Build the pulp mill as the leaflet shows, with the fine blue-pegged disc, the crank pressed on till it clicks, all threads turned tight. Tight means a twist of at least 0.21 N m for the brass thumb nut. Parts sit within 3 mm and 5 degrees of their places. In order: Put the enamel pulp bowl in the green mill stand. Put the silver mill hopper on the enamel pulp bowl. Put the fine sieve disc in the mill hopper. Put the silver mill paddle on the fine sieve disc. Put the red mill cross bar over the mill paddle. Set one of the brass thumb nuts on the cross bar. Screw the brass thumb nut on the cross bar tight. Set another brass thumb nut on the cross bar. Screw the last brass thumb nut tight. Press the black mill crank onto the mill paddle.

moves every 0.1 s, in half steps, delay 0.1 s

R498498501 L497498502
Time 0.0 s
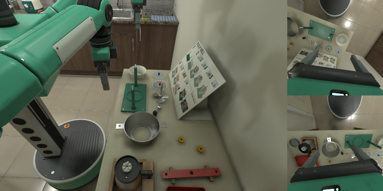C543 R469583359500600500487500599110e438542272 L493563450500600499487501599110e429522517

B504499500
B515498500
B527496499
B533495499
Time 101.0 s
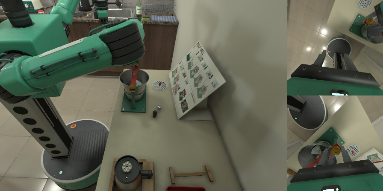C543 R491616438500600500544500590039e487543346 L447583465500600499523499403060e403522547

R498500497500390500500
R498498497500388500500e508524497
R498498497500388500500
R499498498500390500500
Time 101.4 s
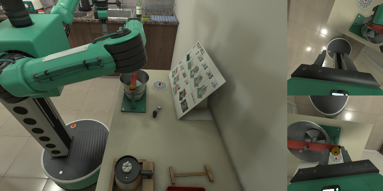C543 R491616437501600500463500593039e489549345 L447583465500600499523499403060e403521547

R497500499500390500500e506524501
R499500498500396500500
R498498497500436500500
R498498497500478500500
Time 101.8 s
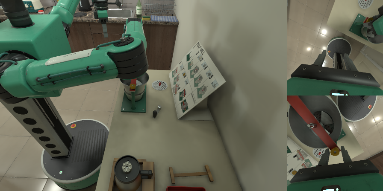C543 R491616438500600500409500541039e490554345 L447583465500600499523499403060e403522547

hold
hold
R499498498500546500461
R499498498500592500500e495480503
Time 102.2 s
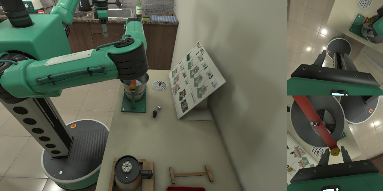C543 R491616438500600500409500542039e490555344 L447583465500600499523499403060e403522547

R499498498500610500500
R499498498500610500500
R498498497499612498500
R500498496499612498500e493474504
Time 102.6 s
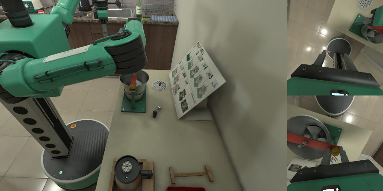C543 R490616438500600500467500595029e489551345 L447583465500600499523499403060e403522547

R500498496500610500500
R500496493499610498500
R500496493499612498500e488470508
R500496493499612498500
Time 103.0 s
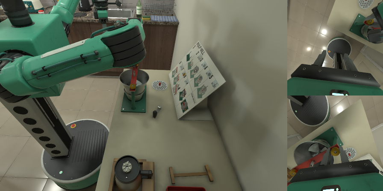C543 R490616438500600500548500588029e488545346 L447583466500600499523499403060e403521547

R499496491499612498500
R498496489499610498500e487466509
R498496489497610499500e486466511
R495496489497612499500e484466512
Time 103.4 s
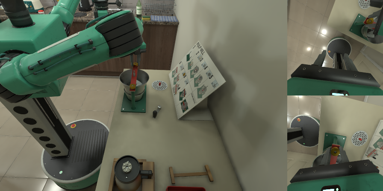C543 R491616439500600501597500524029e485539347 L447583466500600499523499403060e403521547

R495496489497612499500e483464514
R495496489497610499500e482464516
R492496488498610501500e480464517
R492496488498610501500e477464520
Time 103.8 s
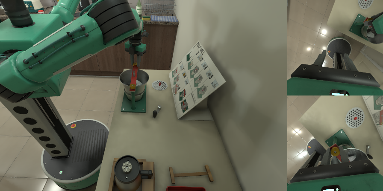C543 R491616439501600501583500444029e481531350 L447583465500600499523499403060e403521547

R491496489497610502500e476464522
R491496489497610502500e476464525
R490494492497610502500e472464527
R490494492498610501500e471464528
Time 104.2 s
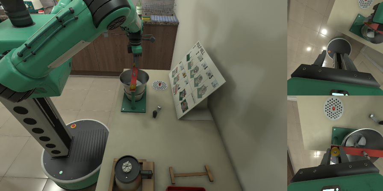C543 R492616438501600501514500401029e476522354 L447583465500600499523499403060e403521547

R488494493498610501500e467464530
R490494495499612503500e465464534
R490494495499612503500
R491494496498594501510
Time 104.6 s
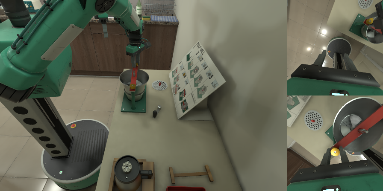C543 R491616438501600500436501423029e468514360 L447583465500600499523499403060e403522547

R491494496498518501500
R493494497500436500500
R500500496501396502500
R501502497498388501500
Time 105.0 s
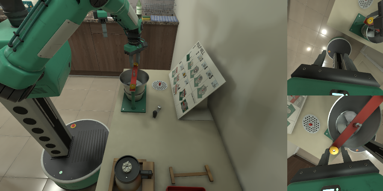C543 R490616438501600500440500420039e466512361 L447583465500600499523499403060e403521547

R499500498500390500500
R497498499500390500500
R496498498500390500500
R498498497500390500500e529540482
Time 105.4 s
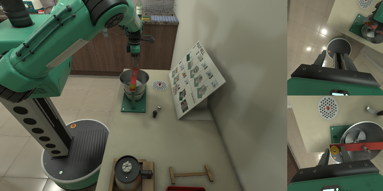C543 R491616438500600499519499402039e475522354 L447583465500600499523499403060e403522547

R498500497500390500500
R499500498500390500500
R499498498501388502500e522540486
R499498498501390502500
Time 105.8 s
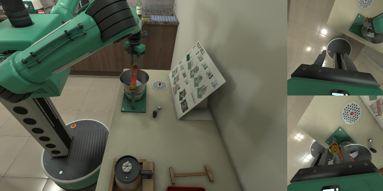C543 R491616438500600500585499448039e481530350 L447583465500600499523499403060e403521547

R498498497500390500500
R496500498500390500500
R497500499500390500500e515532493
R499498498500390500500
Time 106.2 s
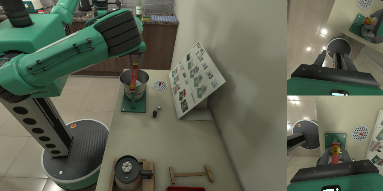C543 R490616438500600500596500528039e484538347 L447583465500600499523499403060e403521547

R498498497500390500500
R498498497501388502500e511532495
R498500497501390502500
R499498498500390500500
